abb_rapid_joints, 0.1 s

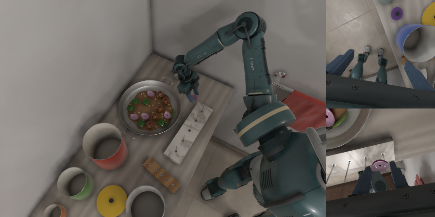R joints 32 125 -82 109 -53 65 -155, 101 -525 140, -23 35 -91, -84 -54 1, 39. L joints 98 9 -82 76 96 -101 69, 480 -11 302, 0 0 -100, 0 -100 0, 110. Torso joints 480. Base. Camera 474 -89 1083, -20 -41 -89, -91 42 1
T_ROB_R: MoveAbsJ [32.4,125.1,-82.0,108.6,-52.8,64.8,-155.1], vmax, fine, tool0;
T_ROB_R: g_MoveTo 39.4;
T_ROB_L: MoveAbsJ [98.1,8.5,-81.7,76.3,95.7,-101.1,68.9], vmax, fine, tool0;
T_ROB_L: g_MoveTo 110.0;
Set_torso [479.5];
Set_base [0.0,0.0,0.0];

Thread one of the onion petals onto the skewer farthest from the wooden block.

T_ROB_R: MoveAbsJ [32.9,128.1,-84.1,111.6,-52.6,63.4,-155.7], vmax, fine, tool0;
T_ROB_R: g_MoveTo 38.6;
Set_base [0.1,0.2,0.0];
